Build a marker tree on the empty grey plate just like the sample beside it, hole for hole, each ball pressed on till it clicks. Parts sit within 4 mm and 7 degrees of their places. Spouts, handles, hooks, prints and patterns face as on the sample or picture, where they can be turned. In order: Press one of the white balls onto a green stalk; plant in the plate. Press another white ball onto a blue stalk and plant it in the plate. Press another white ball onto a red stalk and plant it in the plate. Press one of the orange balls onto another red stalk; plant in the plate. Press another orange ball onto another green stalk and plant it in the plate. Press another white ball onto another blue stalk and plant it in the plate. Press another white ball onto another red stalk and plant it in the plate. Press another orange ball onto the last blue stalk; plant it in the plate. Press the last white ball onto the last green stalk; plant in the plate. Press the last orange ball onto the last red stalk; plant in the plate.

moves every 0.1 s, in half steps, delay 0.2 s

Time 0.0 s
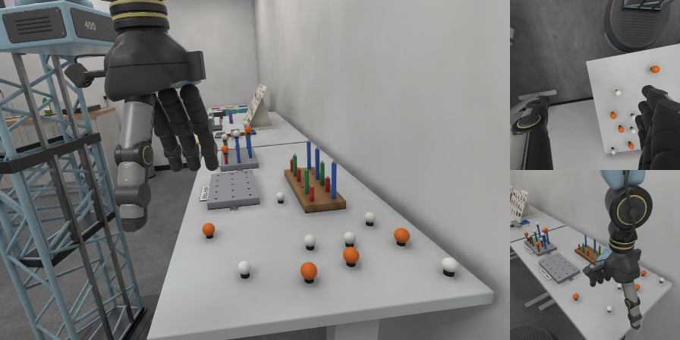C519 R470532340500600500513500599152t500408676i530590678m500590678r470590678e437355365

hold
Ri500503499r500503499
Ri500513494r500513494
Ri500520490r500520490
Ri500528482r500528482
Ri500522485r500522485
Ri500515489r500515489
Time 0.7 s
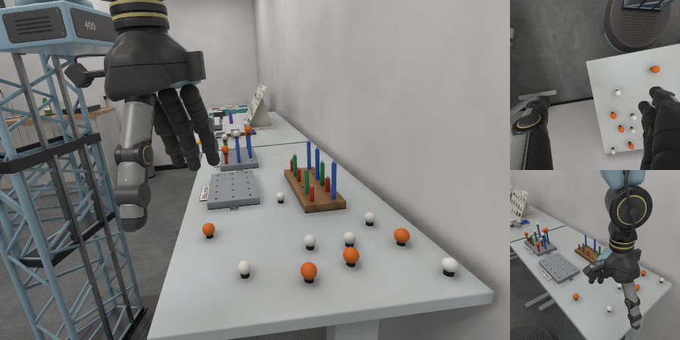C519 R470532340500600500514500599152t500408676i530605672m500590678r470605672e437355365

Ri500508494r500508494
hold
hold
R503504503t500504500m500497500
R506508507t500507500m500493500
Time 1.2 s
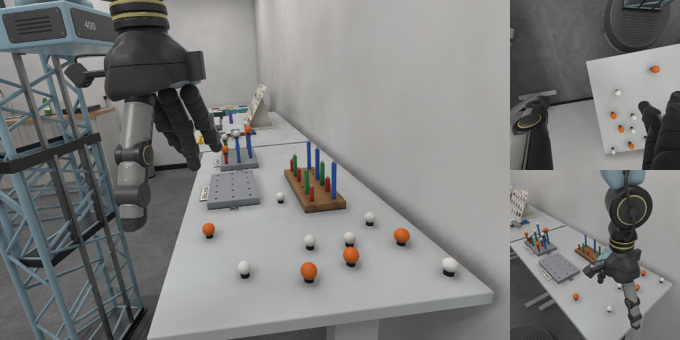C519 R470532340500600500514500599152t500407676i530624658m500590678r470624658e437355365

R507512511t500510500m500490500
R507514511t500511500m500489500
R509516512t500510499m500489499
R512520515t500508499m500489499
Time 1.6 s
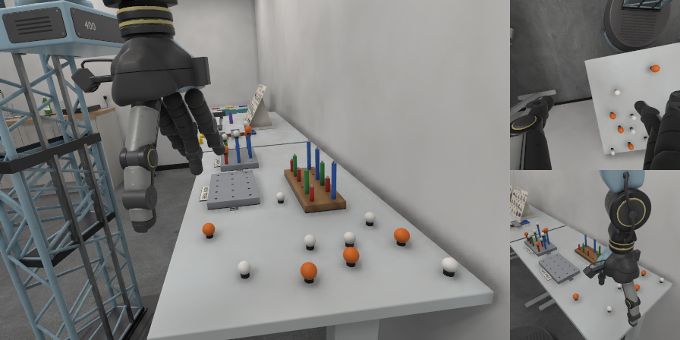C519 R471534341500600500514500599143t500416676i530624658m500581679r470624658e439356366

R515524517t500507499m500490499
R515526519t500506500m500490500
R516526521t500507500m500489500
R516528521t500508500m500488500
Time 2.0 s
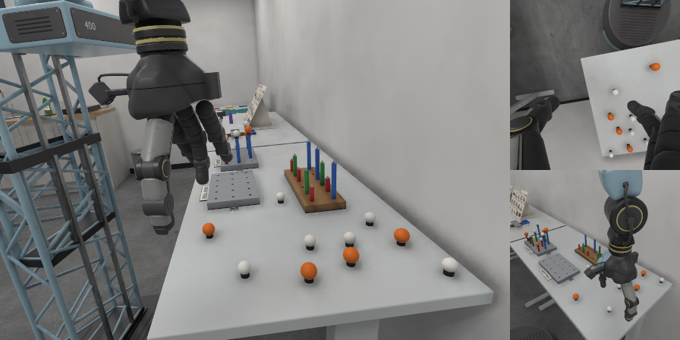C519 R474538344500600500514500599119t500425676i530624658m500568678r470624658e443359366

R518530520t500508500m500488500
R518530520t500509500m500488500
R518530522t500509500m500488500
R518530522t500509500m500488500
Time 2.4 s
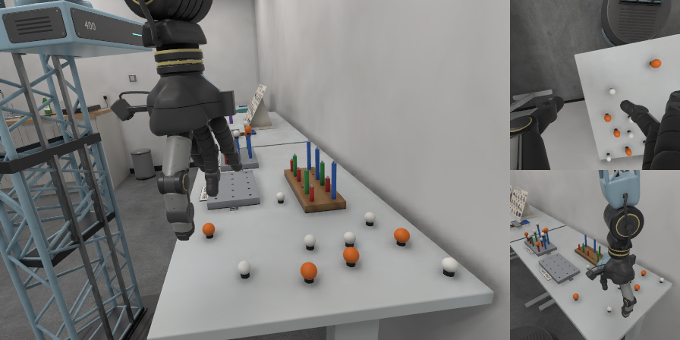C519 R478545348500600500514500599098t500433676i530624658m500555678r470624658e450364367

R516532522t500509500m500488500
R516532522t500509500m500488500
R518532520t500509500m500488500
R516532521t500510500m500495500
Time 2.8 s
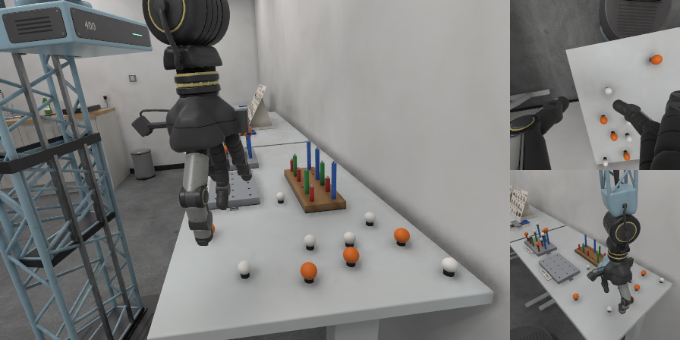C519 R481552353499600500514500599075t500443676i530624658m500541678r470624658e457369368

R515532519t500511500m500495500
R515532517t500512500
R512532515t500512500
R511532518t500512500
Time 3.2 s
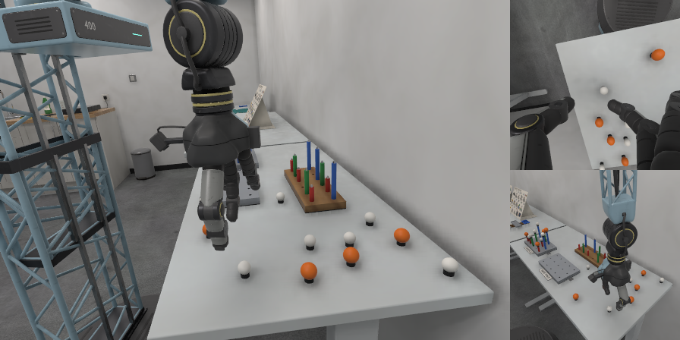C519 R485559357500600500513500599056t500453676i530624658m500532678r470624658e463375370

R511530516t500505499i500500499m500491498r500500499
R511526511t500517495i500497502m500472490r500497502
R508524508t500502500i500501499m500501501r500501499
R504520507t500501501i500505496r500505496
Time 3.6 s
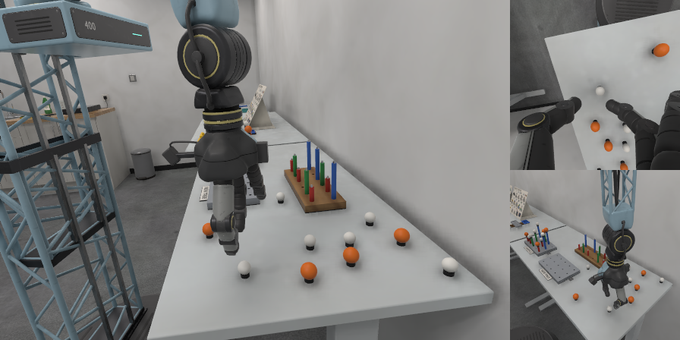C519 R488565360500600500513500599039t500464676i530622659m500527677r470622659e469382372

R502516506i500508493r500508493
R503514503i500505496r500505496
R502512501
Rm500501500
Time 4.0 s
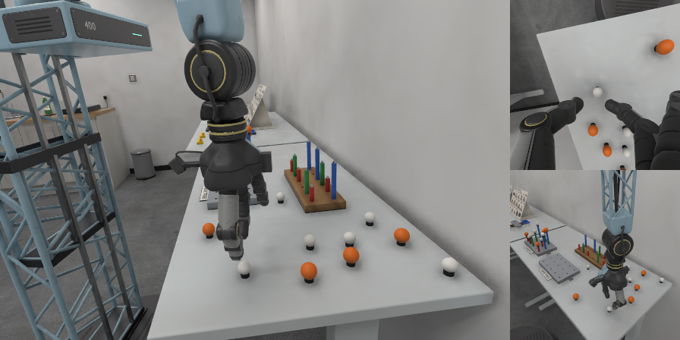C519 R489569362500600500514500599039t500467676i530625657m500529678r470625657e472386372

hold
hold
R501500502t500501500m500499500
R502508506t500504500m500496500
R503518510t500505499i500499501m500492498r500499501
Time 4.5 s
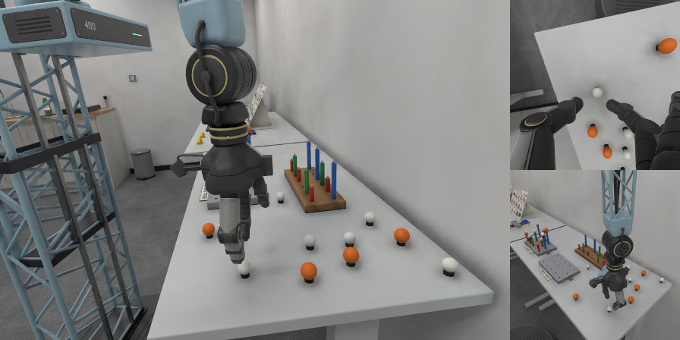C519 R489570362500600500513500599040t500467676i530625657m500530678r470625657e473387372

R504528507t500518494i500495504m500473490r500495504
R501534504t500502500i500499500m500499500r500499500
R500536500i500501499r500501499
R500534500
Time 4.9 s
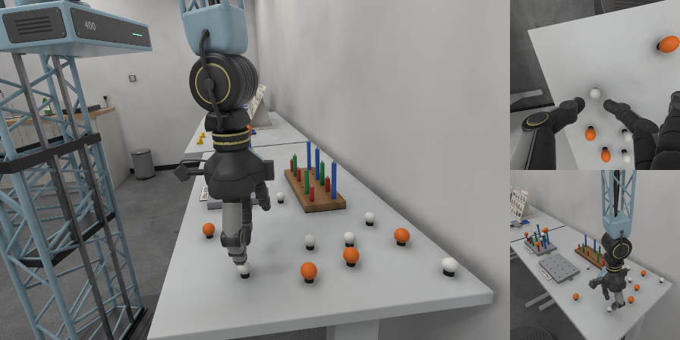C519 R489574363500600500513500599025t500472675i530624658m500521676r470624658e475390373

R500526500t500497501
R498520501
R500512500
R500506500
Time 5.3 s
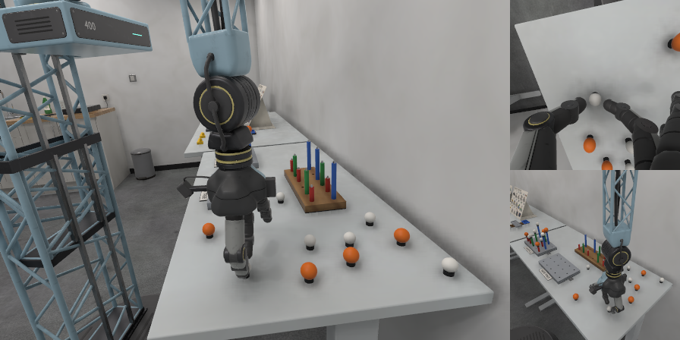C519 R489581363499600500513500599030t500472676i530625657m500525678r470625657e477397372

hold
hold
R500500500
hold
Rt500501500m500498500
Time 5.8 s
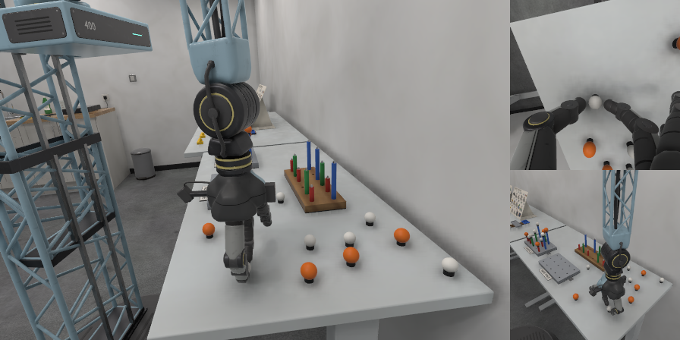C519 R489583363500600500513500599030t500472676i530625657m500526678r470625657e477399372

R501502502t500505500m500495500
hold
Rm500495500
R500500500t500505500m500495500
Rm500495500
R501498502t500506498i500499501m500489496r500499501
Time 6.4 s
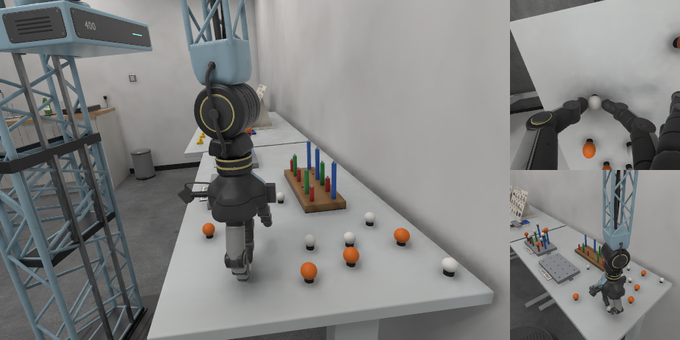C519 R489583363500600500513500599022t500476676i530625657m500521678r470625657e478399372

R504490514t500521491i500494505m500467484r500494505
R510482528t500534482i500493506m500450467r500493506
R520476557t500537478i500493506m500447462r500493506
R526472582t500538479i500492506m500446462r500492506
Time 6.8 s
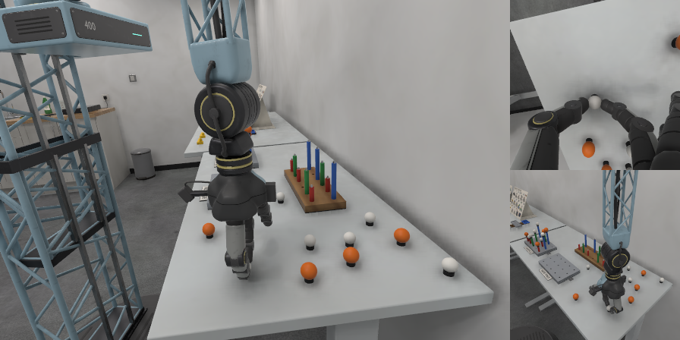C519 R490582364500600500513500599017t500478676i530624658m500519678r470624658e478398373

R531472597i500492506r500492506
R532470601t500536480i500492506r500492506
R534470603i500492505r500492505
R532470603i500492505r500492505
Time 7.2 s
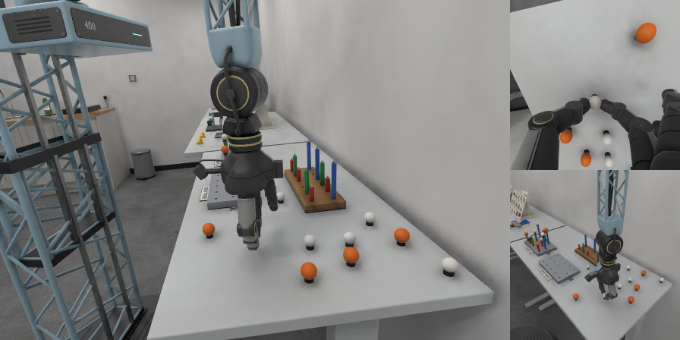C519 R495577380500600500514500599014t500480674i530614665m500518677r470614665e485393386

R532470603i500492505r500492505
R534470601i500492504r500492504
R534470601
R532470603
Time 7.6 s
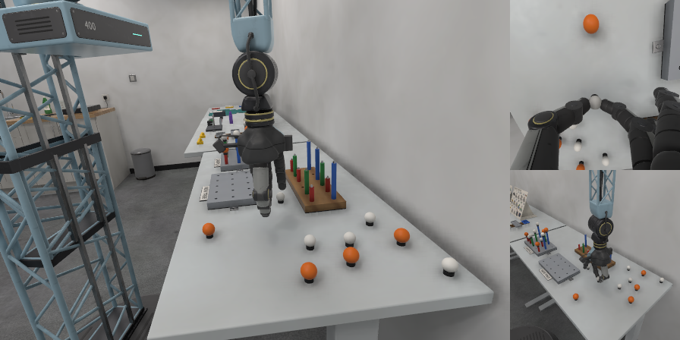C519 R502570402500600500514500599014t500480674i530605671m500518677r470605671e492386406

R534470603i500495502r500495502
R534470603
R532472601
R534470601
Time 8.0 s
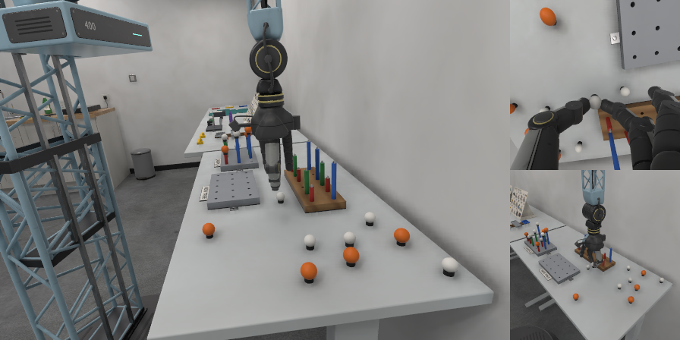C519 R509564423500600500514500599014t500480674i530598675m500518677r470598675e495380426

R534470603e494478591
R534472603e490480592
R532474603e489484588
R534476603e487488582
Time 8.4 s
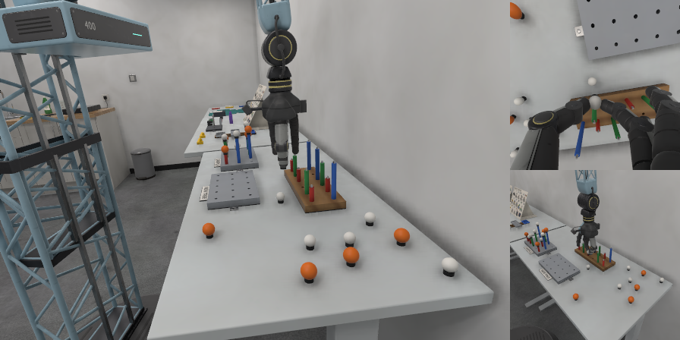C519 R517558445500600500514500599014t500480674i530595676m500518677r470595676e495375446

R534482601e489496580
R530494593e491506573
R521510571e500518554
R514522542502500499500e506524531
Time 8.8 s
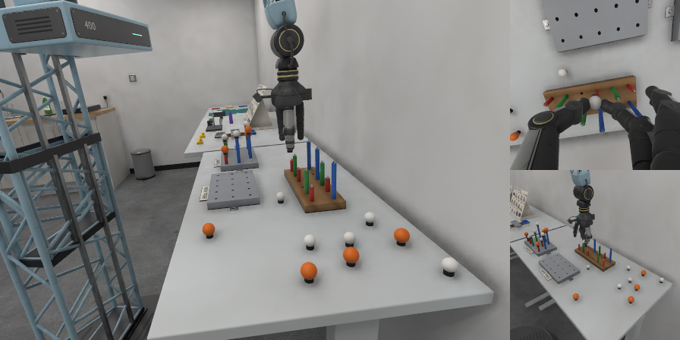C519 R524553467500600500514500599014t500480674i530595676m500518677r470595676e492372464

R507518517e508518512
Re502506501
hold
hold
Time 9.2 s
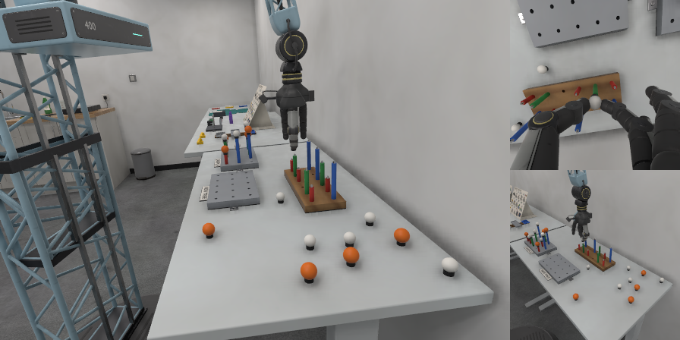C519 R527556478500600500514500599014t500480674i530595676m500518677r470595676e492376473

R501508498505500496500
R503514497509500495500
R503514495
R501512498
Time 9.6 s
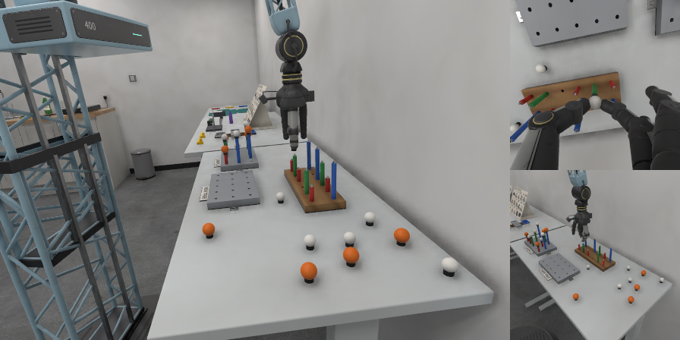C519 R527556478501600501513499599014t500480674i530595676m500518677r470595676e493377471

R499512504
R501510502
R501506498
hold
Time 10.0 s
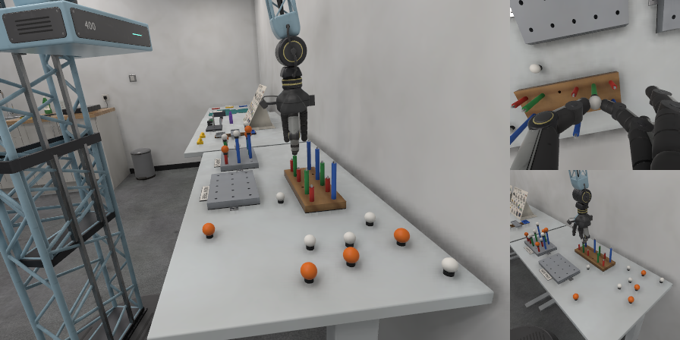C519 R528559478502600504513496599014t500480674i530595676m500518677r470595676e495379467

hold
hold
R500506500
R500510500
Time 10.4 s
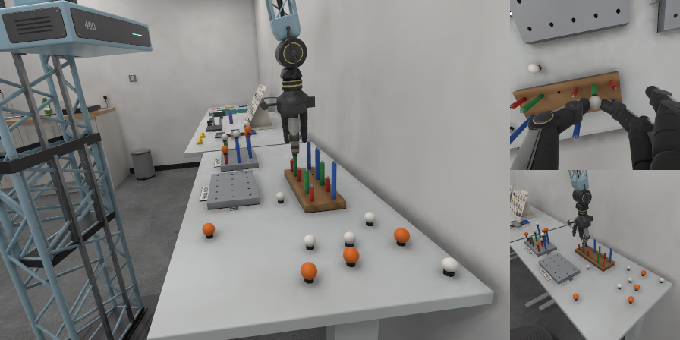C519 R528560478502600504514496599014t500480674i530595676m500518677r470595676e495380467

R498514501
R500520500
R500526500
R498528501
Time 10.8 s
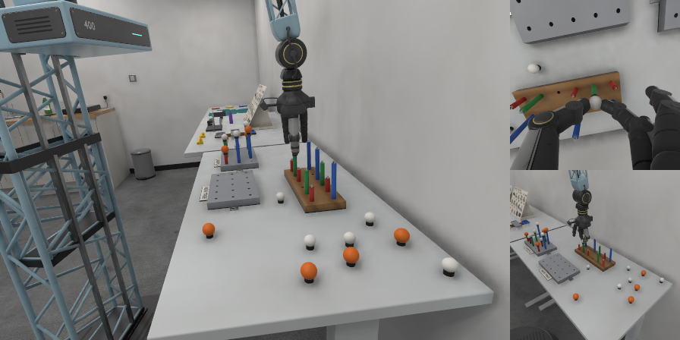C519 R528560478502600504514496599014t500481674i530595676m500518677r470595676e496380467

hold
R498528501
hold
hold
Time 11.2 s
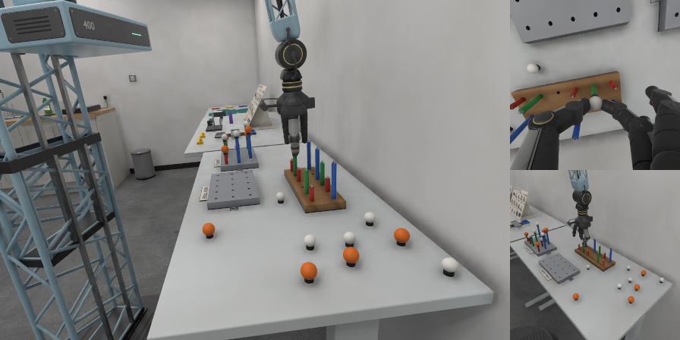C519 R528561478502600504514495599014t500481674i530595676m500519677r470595676e496381467

R498508499
R498488499
R496462499
R487440499
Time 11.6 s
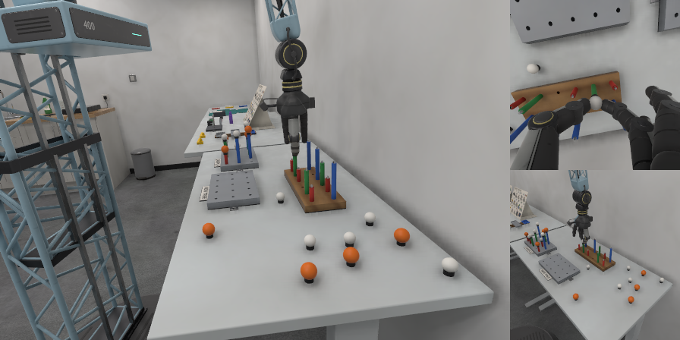C519 R528561478502600505513495599014t500481674i530595676m500519677r470595676e496380467

R463444502500502500500
R439462504500504500500
R419480506500504500500
R405490507498506501500
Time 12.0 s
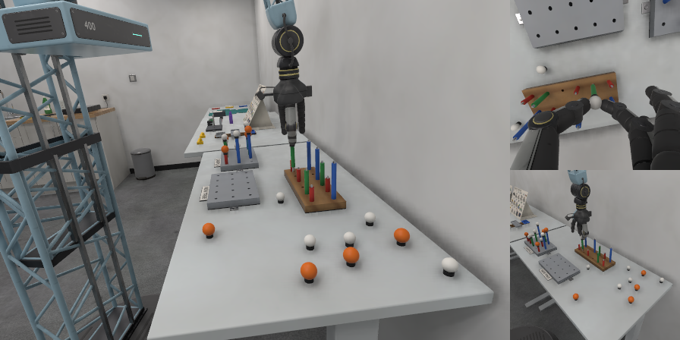C519 R524551478502600505514495599014t500481674i530595676m500518677r470595676e491371466

R398500507499506502500
R398504507501506502500
R400506507500506500500
R402508506500506500500
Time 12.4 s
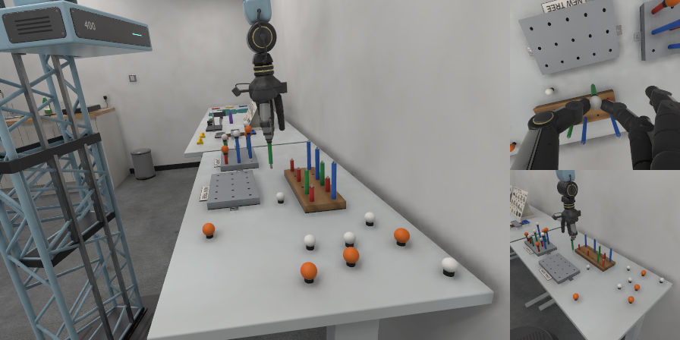C519 R505549479502600504518496598014t500481674i530595676m500518677r470595676e487365469

R405512507
R414516505501504502500
R435520503
R457520501
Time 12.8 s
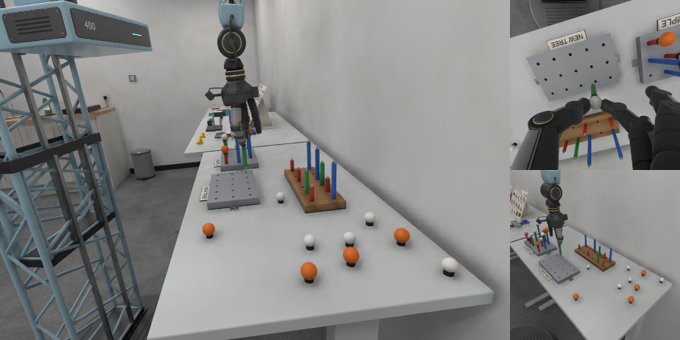C519 R484550481503600504522495597014t500481674i530595676m500518677r470595676e486366472

R480514501
hold
hold
hold
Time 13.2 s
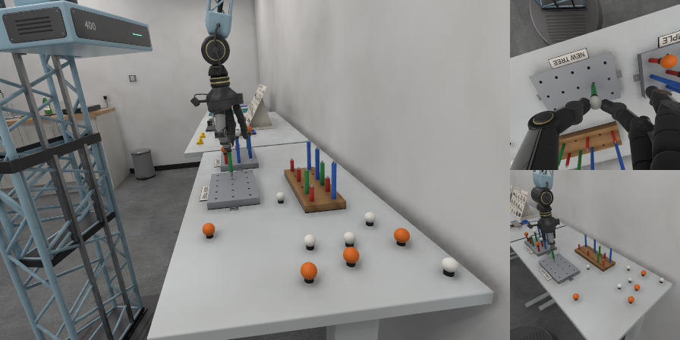C519 R474554481502600504523495597014t500481674i530595676m500518677r470595676e489370474

R500502500
R502506499502502501500
R504510499504502501500
R503510497
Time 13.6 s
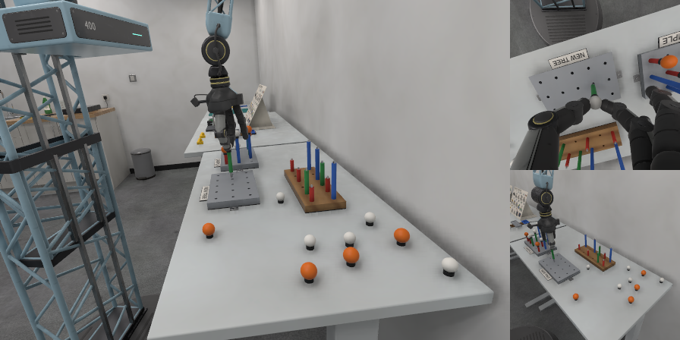C519 R474554481502600504523495597014t500481674i530595676m500518677r470595676e489371474

R499510498e509512487
R498510501e509512494
R500510500e508512498
R502510499e506510498
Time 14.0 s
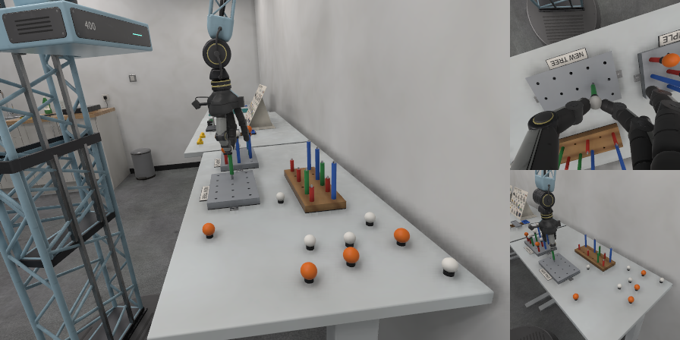C519 R475556481502600506524494597014t500481674i530595676m500518677r470595676e491373471

R500512500
R500512500
R502512499
R501514498
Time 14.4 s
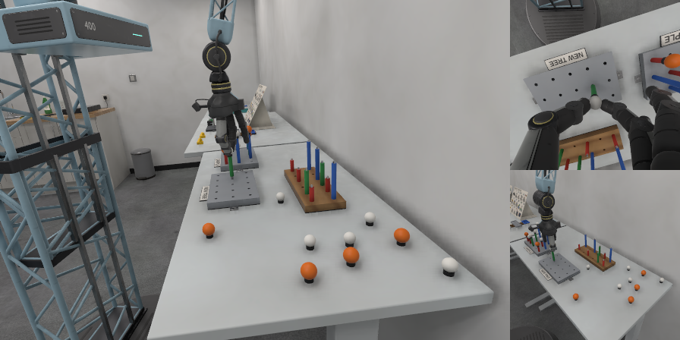C519 R475558481502600506524494597014t500481674i530595676m500518677r470595676e492375470

R500516500
R500516500
R500512500
hold
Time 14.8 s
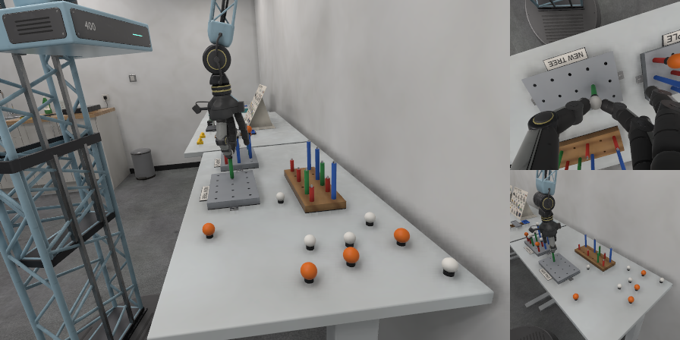C519 R475560481502600506524494597014t500481674i530595676m500518677r470595676e493377470

hold
R500508500
hold
R500506500t500519492m500469485
R500502500t500499500m500499500
Rm500500501
R500502500m500499500
Rt500500499m500500499
Rt500499500m500500499
R499498498t500495500i500502499m500504499r500502499
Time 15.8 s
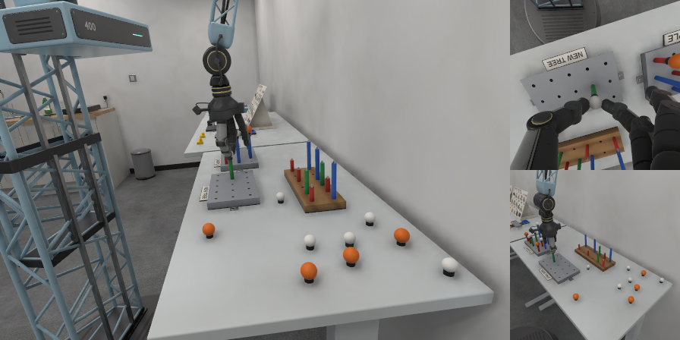C519 R475561481502600506524494597019t500479674i530595676m500521678r470595676e494378470

R499492498t500491501i500515492m500508500r500515492
R499480498t500490502i500517491m500508500r500517491
R502468499t500494501i500516490m500504500r500516490
R515468488t500498501i500515489m500501500r500515489
R535480468i500513490r500513490
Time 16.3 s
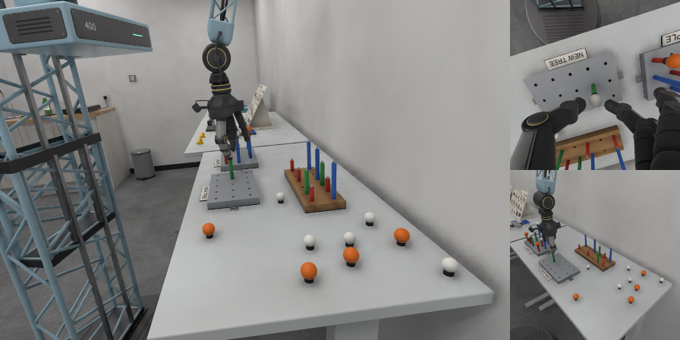C519 R475558481502600506524494597034t500471675i530609669m500528678r470609669e493376470

R558492447
R575496432498500501500i500506496r500506496
R581496426
R583494424498500501500i500501499r500501499
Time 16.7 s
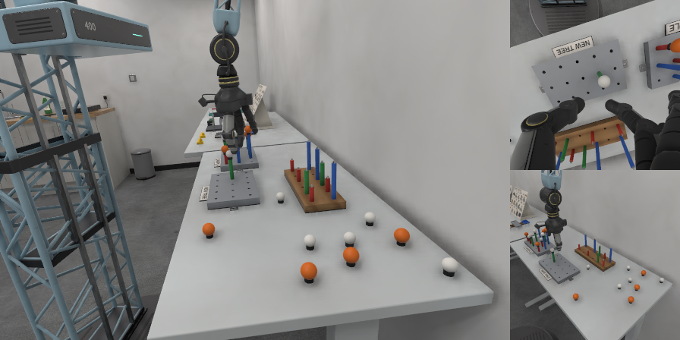C519 R484554473502600506524494597035t500470676i530623659m500528678r470623659e490370463

R585494423
R585494423498500501500i500502498r500502498
R583494424r500504496
R583494425i500504496r500504496
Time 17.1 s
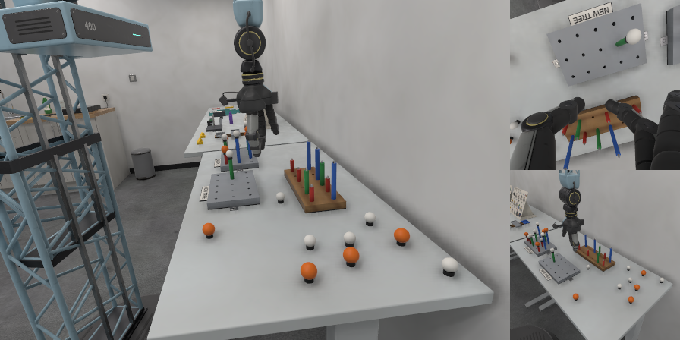C519 R501553457501600505524495597035t500470676i530622660m500528678r470622660e491369450

R583496424498500501500
R583496424
R583494425498500499500i500504496r500503497e504514462
R583494425
